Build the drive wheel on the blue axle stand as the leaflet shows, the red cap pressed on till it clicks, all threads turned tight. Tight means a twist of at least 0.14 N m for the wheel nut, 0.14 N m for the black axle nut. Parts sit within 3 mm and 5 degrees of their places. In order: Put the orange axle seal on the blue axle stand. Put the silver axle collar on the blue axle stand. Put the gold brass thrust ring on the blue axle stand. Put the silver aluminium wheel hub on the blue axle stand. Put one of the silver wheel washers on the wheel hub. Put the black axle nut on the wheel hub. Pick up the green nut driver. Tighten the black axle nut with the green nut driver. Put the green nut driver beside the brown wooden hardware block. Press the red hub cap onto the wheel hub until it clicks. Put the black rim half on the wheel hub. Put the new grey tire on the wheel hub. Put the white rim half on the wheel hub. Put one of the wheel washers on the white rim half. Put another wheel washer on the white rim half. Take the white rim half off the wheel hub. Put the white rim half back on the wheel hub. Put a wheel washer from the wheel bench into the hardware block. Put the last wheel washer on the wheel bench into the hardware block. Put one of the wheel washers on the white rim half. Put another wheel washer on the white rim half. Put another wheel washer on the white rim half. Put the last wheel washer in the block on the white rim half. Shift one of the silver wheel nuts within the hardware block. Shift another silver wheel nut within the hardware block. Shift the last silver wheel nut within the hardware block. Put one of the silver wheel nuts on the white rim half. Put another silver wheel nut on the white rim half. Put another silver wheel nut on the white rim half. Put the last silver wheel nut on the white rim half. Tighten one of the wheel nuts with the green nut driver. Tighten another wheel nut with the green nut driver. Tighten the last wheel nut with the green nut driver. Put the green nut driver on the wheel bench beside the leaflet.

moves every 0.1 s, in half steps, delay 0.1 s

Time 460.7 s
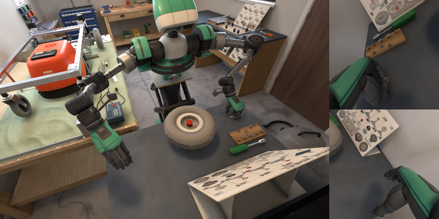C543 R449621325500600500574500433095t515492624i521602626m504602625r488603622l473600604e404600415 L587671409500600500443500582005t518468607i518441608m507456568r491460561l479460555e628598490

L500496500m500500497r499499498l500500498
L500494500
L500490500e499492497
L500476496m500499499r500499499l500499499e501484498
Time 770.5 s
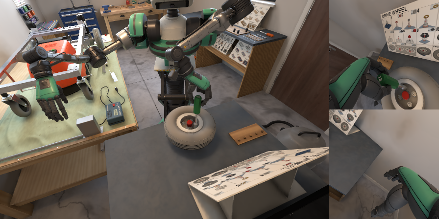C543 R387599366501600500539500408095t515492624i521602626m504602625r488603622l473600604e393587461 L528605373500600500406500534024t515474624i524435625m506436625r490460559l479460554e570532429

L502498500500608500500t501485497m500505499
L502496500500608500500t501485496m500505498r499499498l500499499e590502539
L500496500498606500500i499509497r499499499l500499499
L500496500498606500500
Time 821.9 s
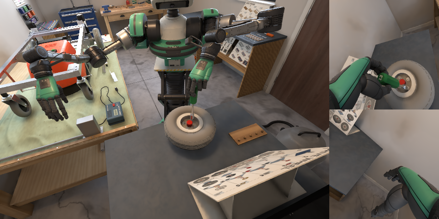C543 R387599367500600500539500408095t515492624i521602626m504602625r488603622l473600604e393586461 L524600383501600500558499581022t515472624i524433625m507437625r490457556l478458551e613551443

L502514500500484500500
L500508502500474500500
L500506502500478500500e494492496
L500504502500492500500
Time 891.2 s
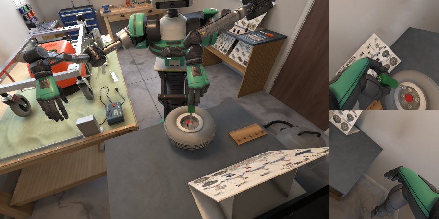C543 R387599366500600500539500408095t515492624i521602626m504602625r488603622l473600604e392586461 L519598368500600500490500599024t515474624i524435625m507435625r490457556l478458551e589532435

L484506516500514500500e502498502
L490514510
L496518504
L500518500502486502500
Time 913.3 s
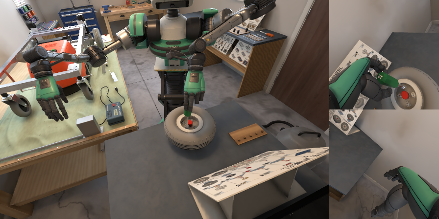C543 R388599367500600500539500408095t515492624i521602626m504602625r488603622l473600604e392586461 L517605370499600500508500600039t515480625i524426626m506426625r490460566l478461559e592532436

L496500502502390500500
L496502502502388500500e398500469
L496502502502388500500e408524463
L498502502502388500500e425558455
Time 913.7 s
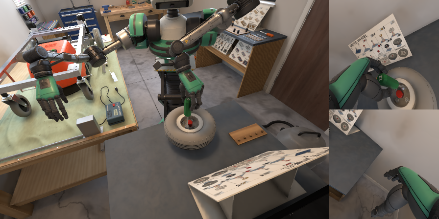C543 R387599367500600500539500408095t515492624i521602626m504602625r488603622l473600604e392586461 L517605370499600499435500576039t515480625i524426626m506426625r490460566l478461559e574529431

L500502502504390500500
L502506504504390500500e422552473
L500502504504390500500
L498500504502392500500
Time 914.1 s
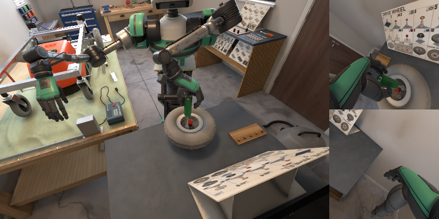C543 R387599366500600500539500408095t515492624i521602626m504602625r488603622l473600604e392586461 L517605370500600499400500508039t515480625i524426626m506426625r490460566l478461559e558540425

L498500504502426500500
L500502502500468500500e482516498
L502500500
hold
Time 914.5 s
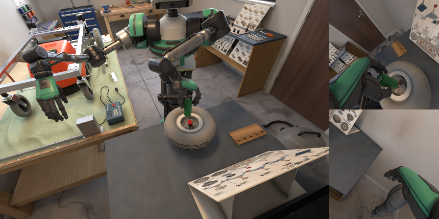C543 R387599366500600500539500408095t515492624i521602626m504602625r488603622l473600604e392586461 L517605370500600500407500465039t515480625i524426626m506426625r490460566l478461559e548548423

Lt500497500i500502500m500502500
Lt500493500i500506500m500505500
Lm500505500
Lt500494500i500506500m500505500
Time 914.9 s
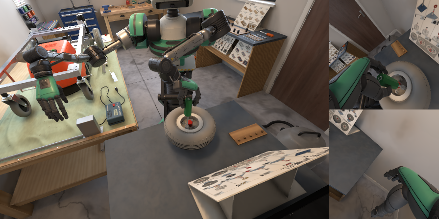C543 R387599367500600500539500408095t515492624i521602626m504602625r488603622l473600604e392586461 L517605370500600499406500465031t515476625i524430626m506429625r490460566l478461559e548548423

Lt500494500i500506500m500505500
Lt500499500i500501500m500505500
Lm500506500
Lt501491498i499505499m500502499
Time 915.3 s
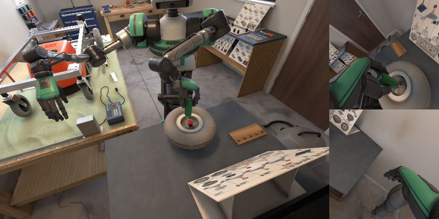C543 R387599367500600500539500408095t515492624i521602626m504602625r488603622l473600604e392586461 L517605370500600499406500465026t514474625i524432626m506434626r490460566l478461559e548548423

Lt502484496i499508498m500503498r500500497l501499498
hold
Lt501486496m500504498r500500497l501500497
L500500500500506500500t501487497r500500497l500500498
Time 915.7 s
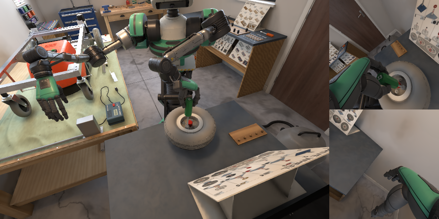C543 R387599367500600500539500408095t515492624i521602626m504602625r488603622l473600604e392586461 L517605370500600499406500465024t515472625i524433626m507434625r490460563l479460558e548548423

L500500500500514500500i499508498r500500497l500500498
L500498500500544502500t501488497r500500497l500500498
L502498500500580500500e548452513
L502498502500602500500t501487497r500499497l500499498
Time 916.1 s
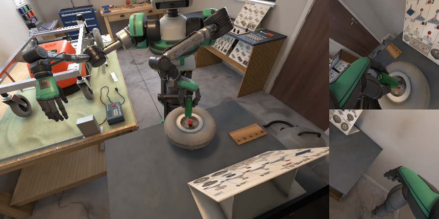C543 R387599366501600500539500408095t515492624i521602626m504602625r488603622l473600604e392586461 L517605370500600500401500486024t514472625i524433626m507434625r490460560l479460555e550546424

L502498502500608500500t502485496i499509498m499505498l500499498
L500498502498608500500t502484496i499510498m499506498r500499498l500499498e580460523
L500496500498608500500t502483495r499499498l500499498
L500496502500608500500i498510497e590478529
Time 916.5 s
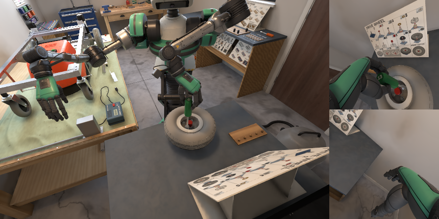C543 R387599367501600500539500408095t515492624i521602626m504602625r488603622l473600604e392586461 L517606370500600500419500559023t514472625i525433626m506435625r490459557l478459552e565536427

L500496502500608500500i498511497r500499499
L500496502498608500500r500498499
L502498500498608500500e594520531
L502498500500606500500
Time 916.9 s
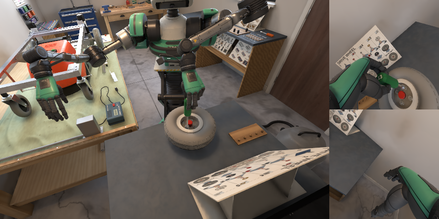C543 R387599367501600500539500408095t515492624i521602626m504602625r488603622l473600604e392586461 L517605370500600500484500599022t514471625i525433626m506435625r490457556l478458551e585535432

L502498500500604500500
L502498498500598500500e558542517
L504498498500590502500
L502496498500588502500
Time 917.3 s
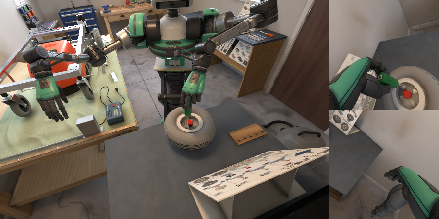C543 R387599367500600500539500408095t515492624i521602626m504602625r488603622l473600604e392586461 L517606370501600500554499584022t514471625i525433626m506435625r490457556l478458551e600542436

L502498498500588500500
L502500498502590500500
L502500500502596500500
L500500500502604500500
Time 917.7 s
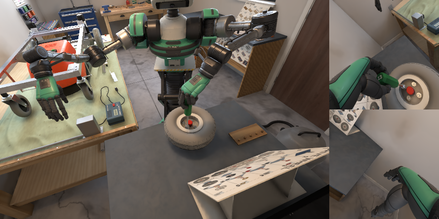C543 R387599367500600500539500408095t515492624i521602626m504602625r488603622l473600604e392586461 L517605370501600500594499535022t514471625i525433626m506435625r490457556l478458551e602553433

L498500500500608500500e429536451
L498502502500608500500
L498502502500608500500
L500502502500610498500e375506460
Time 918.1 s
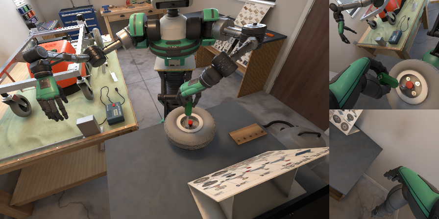C543 R387599366500600500539500408095t515492624i521602626m504602625r488603622l473600604e392586461 L517605370500600500592500461022t514471625i525433626m506435625r490457556l478458551e589561425

L498502502500602498500
L498500502498590498500
L500502502500576498500e386490495
L502500502500546496500
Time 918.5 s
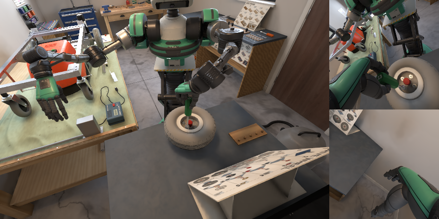C543 R387599366500600500539500408095t515492624i521602626m504602625r488603622l473600604e392586461 L517605370499600500546501411022t514471625i525433626m506435625r490457556l478458551e564562419

L502498500498516496500
Lt503486496m501503499
Lt503489497i498510497m501502499
hold
